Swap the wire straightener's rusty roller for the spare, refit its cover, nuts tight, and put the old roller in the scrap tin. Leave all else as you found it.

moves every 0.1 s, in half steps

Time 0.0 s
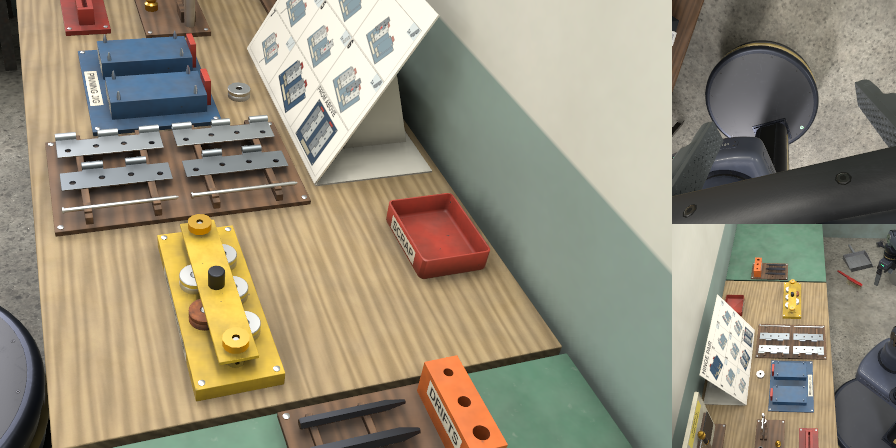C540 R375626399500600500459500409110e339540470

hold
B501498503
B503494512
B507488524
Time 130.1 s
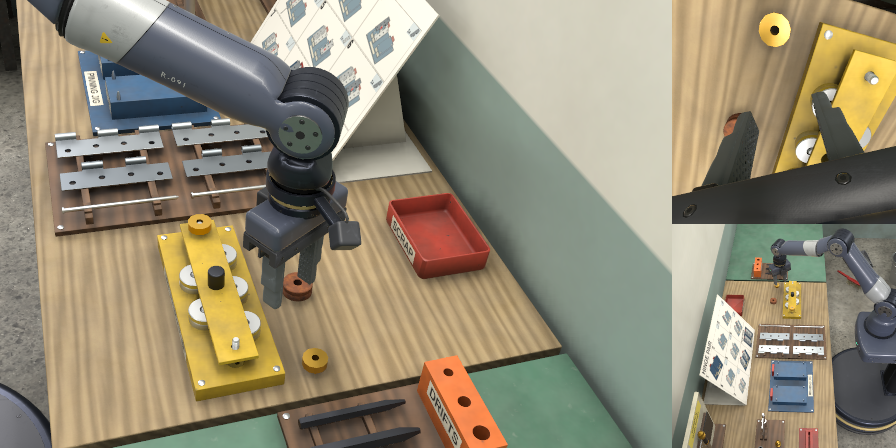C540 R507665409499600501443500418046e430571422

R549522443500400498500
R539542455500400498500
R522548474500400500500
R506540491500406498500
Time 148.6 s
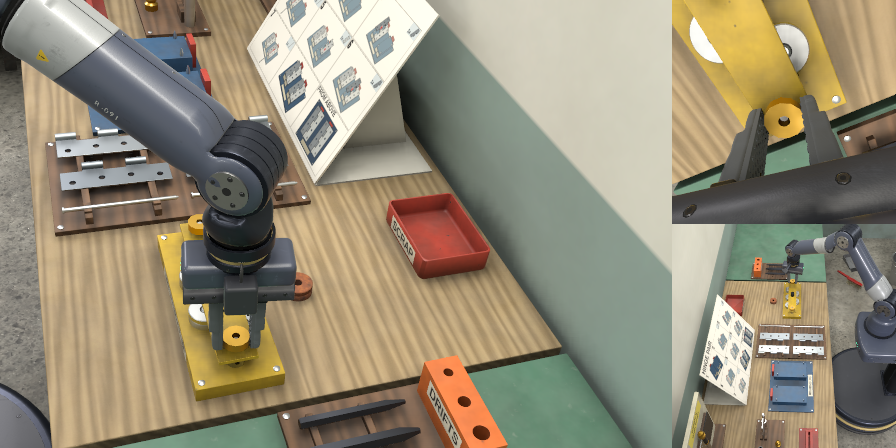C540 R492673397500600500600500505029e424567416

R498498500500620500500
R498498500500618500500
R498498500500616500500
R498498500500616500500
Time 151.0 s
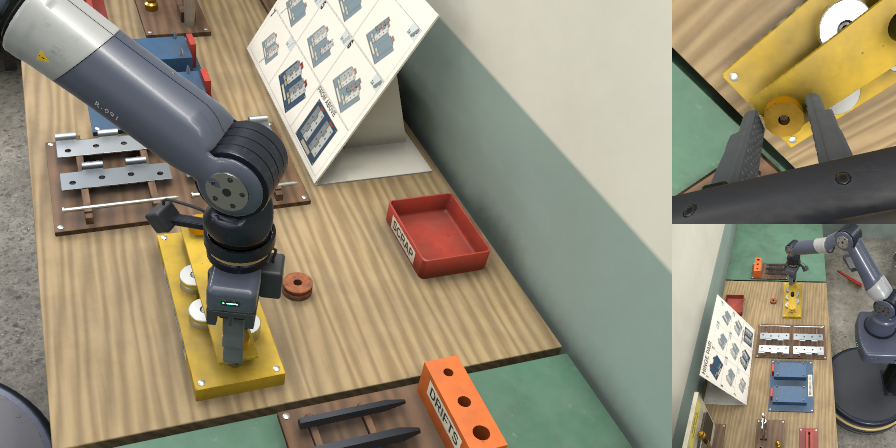C540 R492673397500600500505500600037e424567415

R498500500500450500500
R498498500500404500500
R498498500500384500500
R498498500500384500500
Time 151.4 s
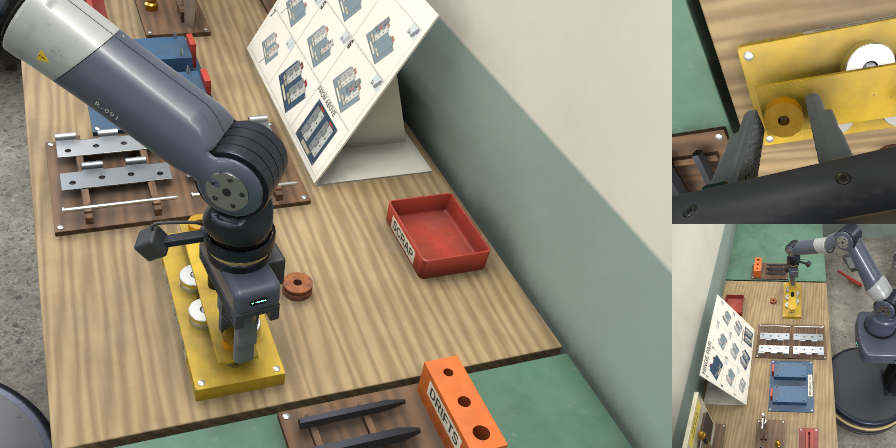C540 R492673397500600500448500585037e424567416

R498498500500384500500
R498498500500380500500
R498500500500382500500
R500500500500384500500
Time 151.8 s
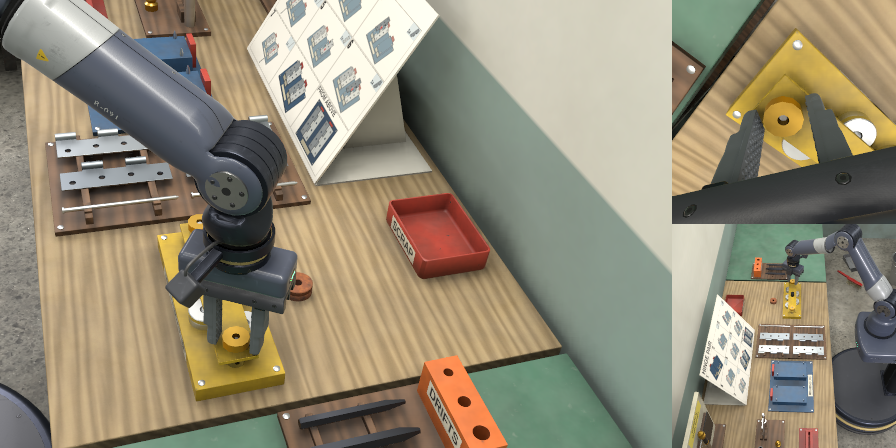C540 R492673397500600500401500513037e424567416

R500498500500382500500
R498498500500382500500
R498498498500384500500
R498498498500384500500
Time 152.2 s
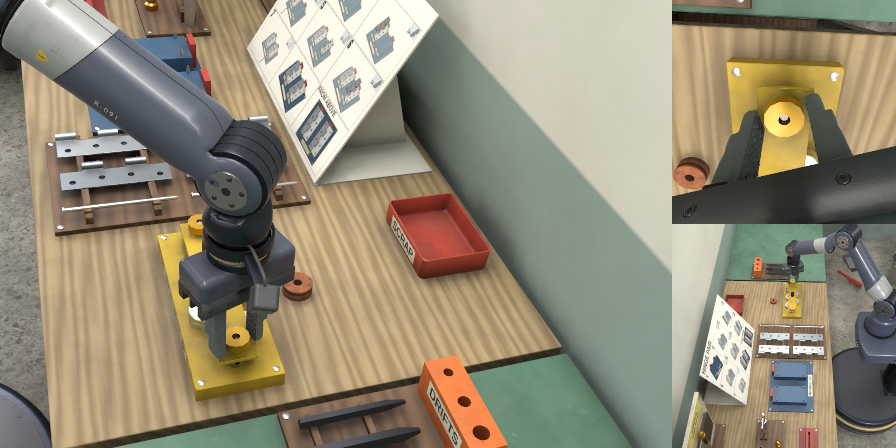C540 R492673397500600500428500430037e424567416

R498498500500382502500
R498500500500380500500
R498500500500380500500
R498498500500384500500
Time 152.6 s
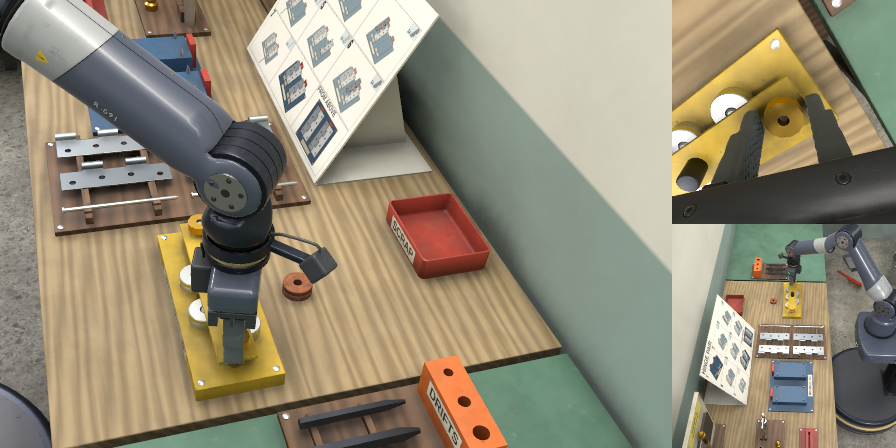C540 R492673397500600500510500401037e424567415

R500498500500382500500
R500498500500382500500
R498498500500382500500
R498498500500382500500
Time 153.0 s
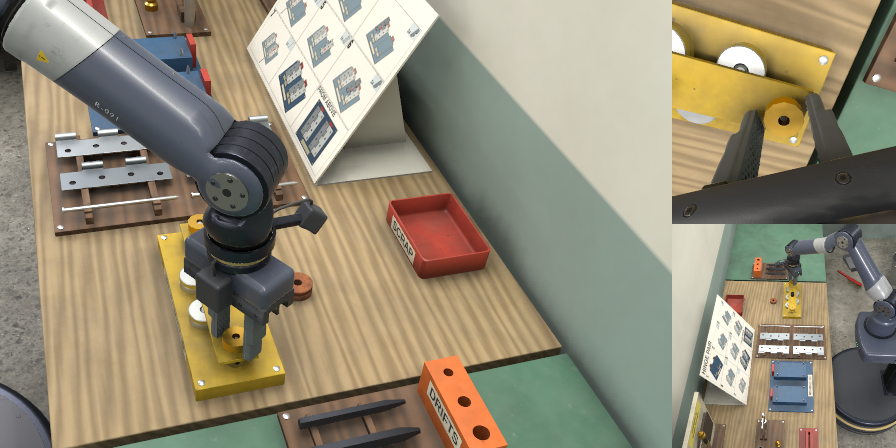C540 R492673397500600500584500446037e424567415

R498500500500382500500
R498500500500382500500
R498498500500384500500
R500498500500382498500
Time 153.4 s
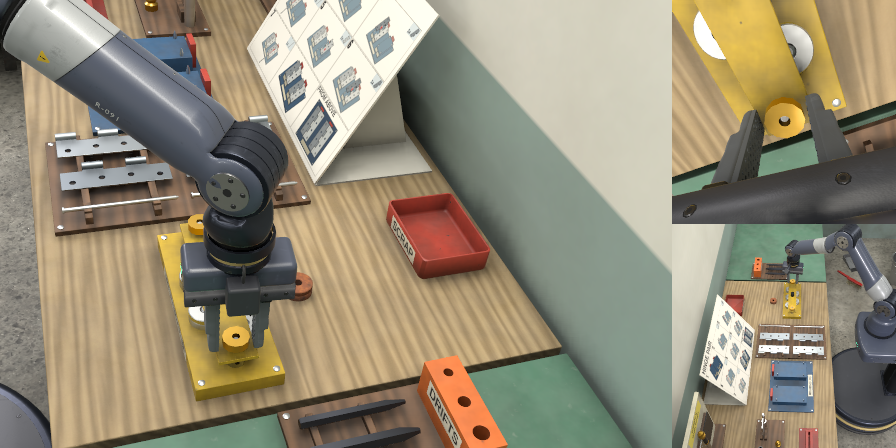C540 R492673397500600500595500532037e424567415

R500498500500380498500
R498498500500390500463
R498498500500434500500
R498500500500476500500
